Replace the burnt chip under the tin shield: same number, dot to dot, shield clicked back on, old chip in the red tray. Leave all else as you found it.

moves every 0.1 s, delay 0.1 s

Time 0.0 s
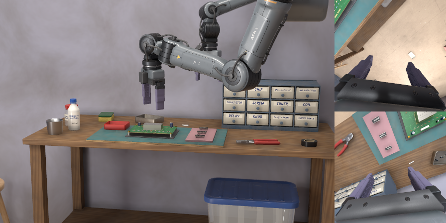C511 R546569783499600500409499542094e611471801 L486578675501600505545504411094e554543617

hold
R499500498500502501500 L501500501500506501500
R496500495500505502500 L502500502500517504500
R494502491500508503500 L505502503500529506500
R491503488501511505500 L507503504499539508500
R489504485501514506500 L509504505498546510500
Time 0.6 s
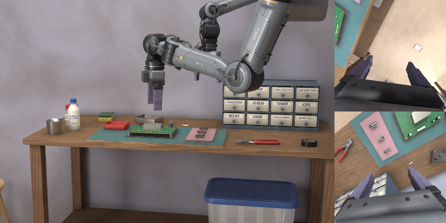C511 R543570780495600500414496551094e611472801 L488578677496600505513505401094e556544616

R488506482499517507500 L509506506497549511500
R486510479499519509500 L508507506495549511500
R484513477499521510500 L508507506493549511500
R483515476497522510500 L508508506491549512500
R483516477496522510500 L509510506490548512500
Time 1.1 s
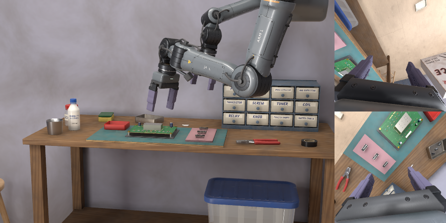C511 R535575769480598504439485578094e611480800 L493582680480598507427490432094e560547609

R484518478496521510500 L509510506489548511500
R485519478496520510500 L508510506487548511500
R485520479496519510500 L508512506485547512500
R484521479495518510500 L508513506484546512500
R485522480494517510500 L508513506482545512500
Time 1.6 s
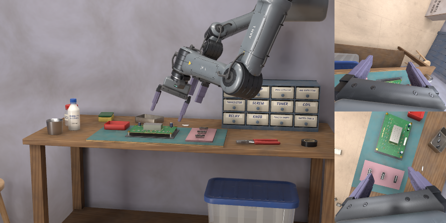C511 R526585757464593507477484596094e611496795 L498588683464593509410463523094e551545598

R487522481494516510500 L509514507481545512500
R487520483494515509500 L509515507479544512500
R489520484494514508500 L509516506478544512500
R490517486495511507500 L509516506477542511500
R493514489496509506500 L509516505477538511500
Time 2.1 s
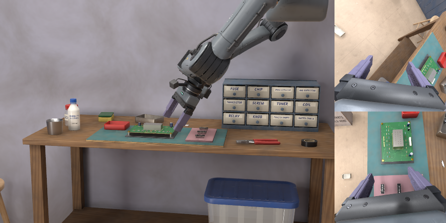C511 R519597747452587510509494599094e615512786 L503596687449586510473473593094e527532596

R495511493497507505500 L507513505481531509500
R496508494498505504500 L505509504486522507500
R497505496498502502500 L503506502491513504500
hold
hold
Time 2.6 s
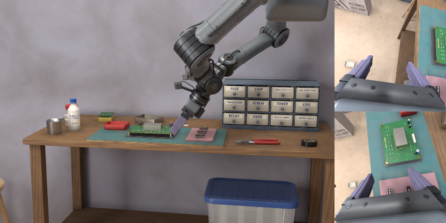C511 R517602743447584510519500598094e616518781 L505602688442581511519500598094e517522607

hold
hold
B501501498
B503504493
B507507487
B510511480
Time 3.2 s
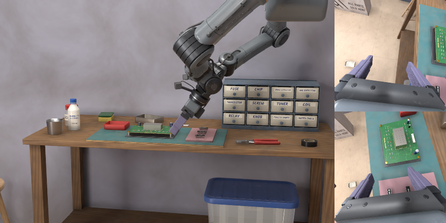C511 R517602744447584511520500598094e616518781 L505602689442581512520500598094e516522607

B513515473
B517519467
B520521461
B523524455
B526527450
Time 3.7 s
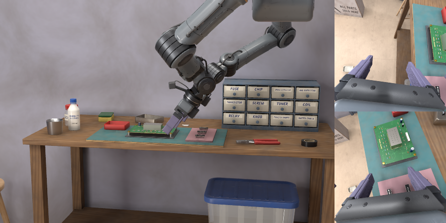C511 R518602746448584516530500595094e621518771 L500602692444581518530500595094e502522610

B528530445
B531532440
B534534436
B536536432
B537538428
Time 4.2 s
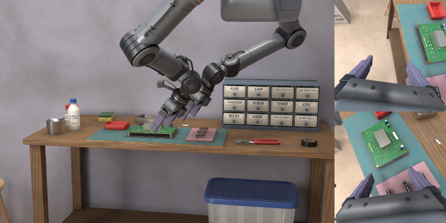C511 R520602749453584527551500586094e626518752 L490602701449581530551500586094e474522620

B539540425
B541541423
R499500501501501500500 B542542421
R499500501 B542542419
R500500500500500500500 B543542418
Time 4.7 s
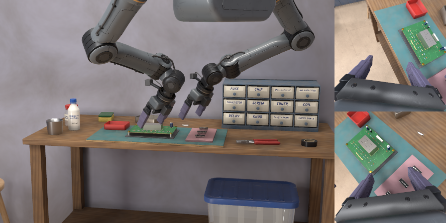C511 R523602753463584540574500567094e626518724 L481602715460581543574500568094e442522643

B543543418
B543543418
B543543419
B543542420
R500500501 B541541422
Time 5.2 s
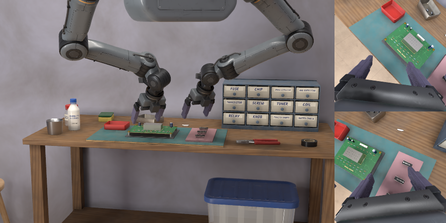C511 R529602755478584550591500541094e617518696 L477602733476581554591500541094e417522677

B540540424
B538538427
B536536430
B534535435
B532533439
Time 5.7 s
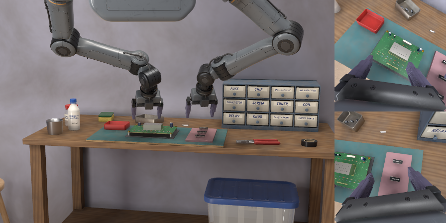C511 R534602757493584554599500512094e601518674 L478602750493581558599500513094e405522714

B529530443
B526528448
B524525454
B521522460
B517519465
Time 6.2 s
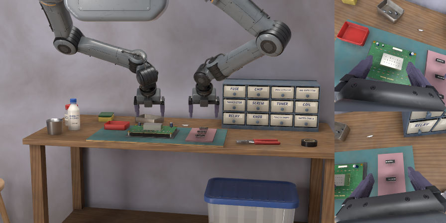C511 R538602756505584554600500491094e586518661 L482602762505581559600500491094e402522742

B514516471
B511512478
B508509484
B505505491
hold
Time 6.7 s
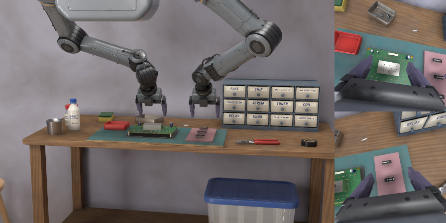C511 R540602756511584553598500481094e578518656 L485602768511581558598500481094e403522756

hold
R497508494499500500500 L501510497502500500500
R493516490 L500519495503500500500
R492520487499500500500 L500522495503500499500
R492520487498500501500 L500521497
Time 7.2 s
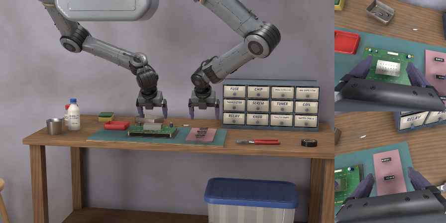C511 R539605754511584553598500480094e576519656 L485606767512579560598500481094e406522757

R492518488 L500518499501500500500
R493516489499500500500 L500516500500500500460
R496509493 L500511499500500500460
L500504500500500500460
hold
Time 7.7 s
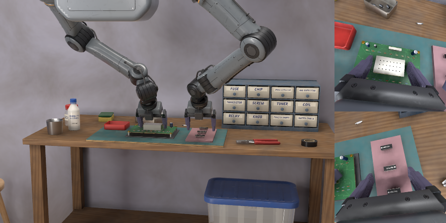C511 R535614748510586551598500480094e573522655 L485615766512578561598500481094e411521756

L500500500500500500460
R500500500 L501500499500500500460
L501500499500500500490
L501500499500501500490
L501500499500500500490
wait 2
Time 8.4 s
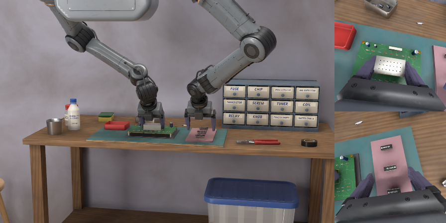C511 R535614748510586551598500480094e573522655 L485616766512578561598500481075e411521756

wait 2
L501498499
L501496499
L501494499
L501491499
L501488499
L500492500
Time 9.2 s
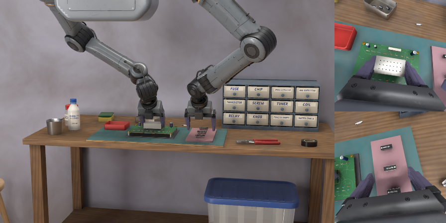C511 R535614748510586551598500480094e573522654 L485613766512578561598500481075e411521756

L500496501
hold
hold
hold
R494490501 L498489499
R485480504500500500460 L493478498499500500500
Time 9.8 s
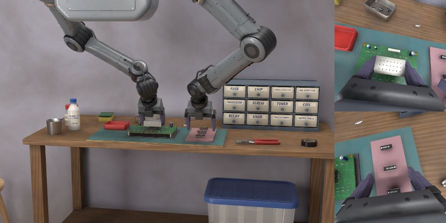C511 R535614748510586551598500480094e573522655 L485611766512578561598501481075e410521756

R472481507501500500460 L478482496498497500500
R461487510502500500460 L462491493498493500500
R454494511502500499500 L454498489498492500500
R453497512503499499469 L453501489498492500500
R454498512503499500500e472524521 L454502490497492501500
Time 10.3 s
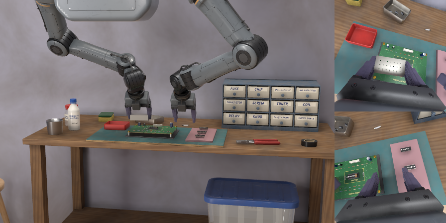C511 R516606753511584553598500480058e567529659 L468604762507580559599499490075e393525755

R455499512503500500500e469523523 L455503489497493501500
R455499511503500499500e468521527 L454504488497493500500
R457500512503500499500 L454504490498492500500
R466504509 L455505490498492500500
R476509506501500500500 L458507489498493500500
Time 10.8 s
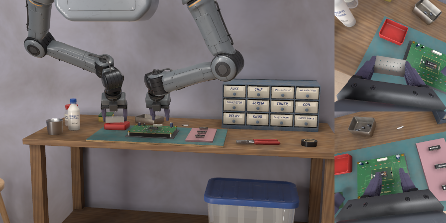C511 R491606760511581558598500481049e551541673 L442606757498583555600500505075e371526750

R484513504501500500500 L467507491498494500500
R489513503 L476506495498496500500
R495508501 L487504497
hold
L501501500500500501500
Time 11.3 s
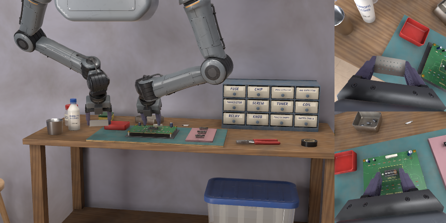C511 R484611762511580558598500481049e542544677 L428609753494585553599500512075e361520752

hold
R499500500
hold
hold
hold
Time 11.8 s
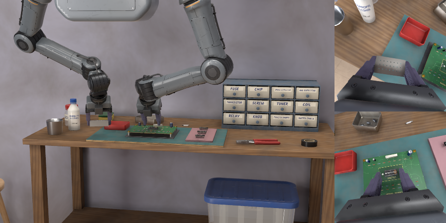C511 R484611762511581558598500481049e542544677 L428609753493585553599500513075e361521751

R502504507
R502507513
R501507511
R501505507500500500460
R500504503500500500460
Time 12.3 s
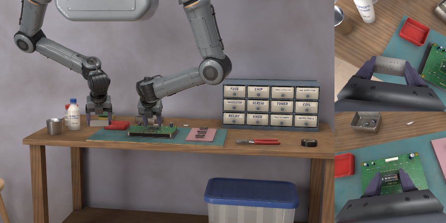C511 R485614766511581558598500481049e541545678 L429609753493585553599500513075e361521751

R500502501500500500460
hold
R500500500500500500460
R499500500500500500490
R499500500500500500490
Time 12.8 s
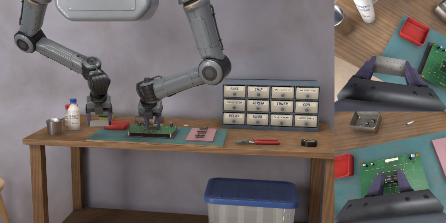C511 R485615767512581558598500481037e540545679 L429609753493585553599500512075e361521751

R499500500500500500490
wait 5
R499498500
R499496500
R499494500
R500492500
R501494500
R500494500
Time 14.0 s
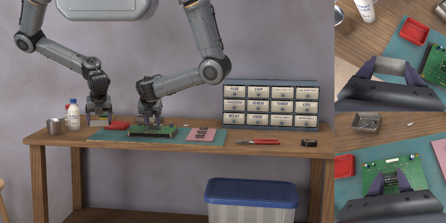C511 R485613767512581558598500481037e541545679 L429609753493585553599500512075e361521751

R500496500
hold
hold
R490491506
R479483512501498500500
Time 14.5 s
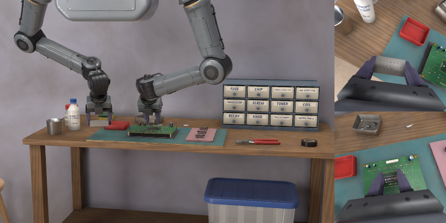C511 R485611767512581558598500481037e541544679 L429609753493585553599500512075e361521751

R466487520501494500500e480504516 L499499501
R458495525501489500500e473505515
R454498526501487500500e472503516
R453499526502487500500e471502516
R453500526502487501500
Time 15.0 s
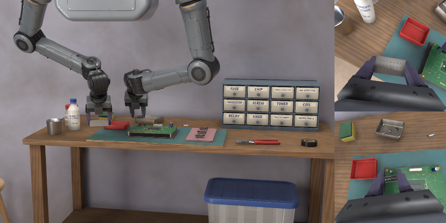C511 R466606778504579561600499495037e530546689 L428609753493585553599501513075e361521751

R454501525501487501500
R462507521501489500500
R472514515501492500500
R486523507
R496527502500499501500
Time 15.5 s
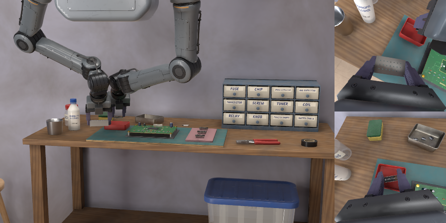C511 R444609791491578562599499516037e514545699 L429609753493585553599500513075e361521751

R500522500e491501498
R501514499e494501497
R500506499e497500499
hold
R501501500
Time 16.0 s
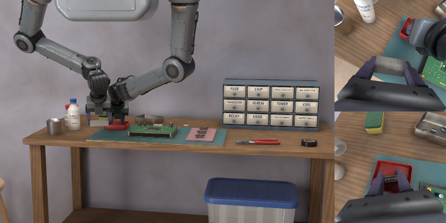C511 R443619791489578562599500517037e510545699 L429609753493585553599500512075e361521751

hold
R500500500500500500510
R500500500500500500508
hold
hold
hold
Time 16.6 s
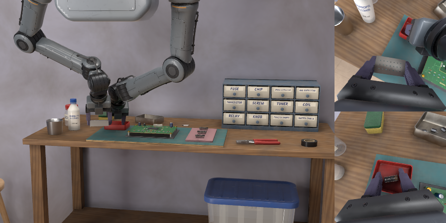C511 R443619791489578562599500517047e510545699 L429609753493585553599500512075e361521751

hold
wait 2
R500485500
R503471499500500500503
R515468495499502500500
R530474490498504499500
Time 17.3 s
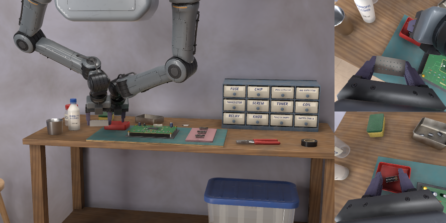C511 R443612791489578562599500517045e513545698 L428609753493585553599500512075e361521751

R542485486496506499500e530503481
R548495483496507500500e530503475
R551500482496508500500e531501475
R552501482495508500500e530499475
R551500483495508500500e527497473
